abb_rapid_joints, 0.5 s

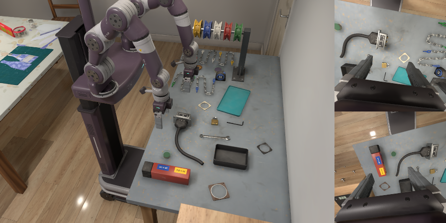R joints 7 14 20 124 0 21 -7, 349 -224 321, 0 0 -100, 0 100 0, 94. L joints -11 28 26 108 0 18 11, 395 124 254, 0 0 -100, 0 100 0, 94. Torso joints 847. Base. Camera 646 -1050 1204, -23 68 -69, 96 28 -4
T_ROB_R: MoveAbsJ [7.0,14.3,20.3,124.1,0.0,21.3,-7.0], vmax, fine, tool0;
T_ROB_R: g_MoveTo 94.0;
T_ROB_L: MoveAbsJ [-10.9,27.9,26.3,108.0,-0.1,17.8,10.9], vmax, fine, tool0;
T_ROB_L: g_MoveTo 94.0;
Set_torso [846.9];
Set_base [0.0,0.0,0.0];

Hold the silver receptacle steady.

T_ROB_R: MoveAbsJ [6.9,14.3,19.9,124.3,0.0,21.5,-6.9], vmax, fine, tool0;
T_ROB_L: MoveAbsJ [-10.8,27.6,26.4,108.0,0.0,18.1,10.8], vmax, fine, tool0;
Set_torso [813.3];
Set_base [-0.3,0.2,0.0];
